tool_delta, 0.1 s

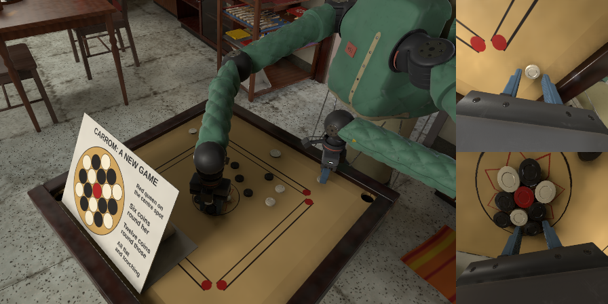R -37 807 656, 0 100 0, 97 0 -25, 42. L 337 791 790, -1 100 0, 29 0 96, 42. Base. Camera 819, 1 66 75, 100 -2 0

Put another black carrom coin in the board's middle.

R500500496 L500500500 B500500500
